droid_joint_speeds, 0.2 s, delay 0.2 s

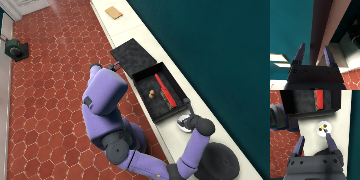R joints 88 49 -53 92 100 -99 -47, 419 -150 615, 4 42 -91, 100 0 5, 61. L joints 31 73 -118 57 -70 -90 -72, 254 510 406, 98 19 -1, -1 1 -100, 53. Torso joints 211. Camera 190 -235 1296, 9 46 -88, 91 -40 -12

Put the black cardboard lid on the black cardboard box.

[0.00, 0.00, 0.00, 0.00, 0.00, 0.00, 0.00, 0.10, -0.01, -0.01, 0.00, -0.02, 0.00, 0.00, 0.02, 0.22, 0.000]
